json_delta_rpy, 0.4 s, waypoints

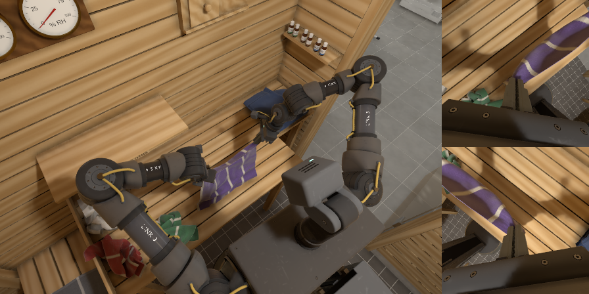R 465 -210 287, 21 29 -93, 82 -57 0, 2. L 441 70 288, 25 -26 -93, -72 -69 0, 3. Base. Camera 51 262 1189, 44 -30 -85, -54 -84 2

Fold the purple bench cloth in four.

{"right": {"position": {"x": 32.1, "y": 2.1, "z": -24.8}, "rotation": {"roll": 3.8, "pitch": -2.7, "yaw": -1.5}, "grip": 0.00}, "left": {"position": {"x": 32.5, "y": 3.4, "z": -25.1}, "rotation": {"roll": -2.8, "pitch": -3.1, "yaw": 1.4}, "grip": 0.01}}
